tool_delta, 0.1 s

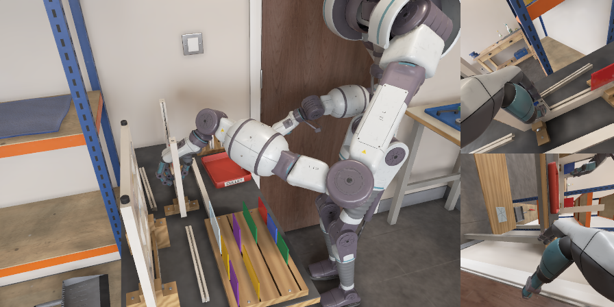R 160 794 1412, -45 69 57, -78 1 -62, 119, tips 21 -14 152, 30 130 154, 6 130 154. L -211 682 956, -10 99 8, 96 7 27, 18, tips 29 -40 153, 30 -73 155, 6 -84 154. Base. Camera 774, -2 53 85, 100 4 0

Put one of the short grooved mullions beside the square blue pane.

R500500500t500500500i500500500m500500500 L500500501500500500518t511517499i500491500m500499501 B500500500
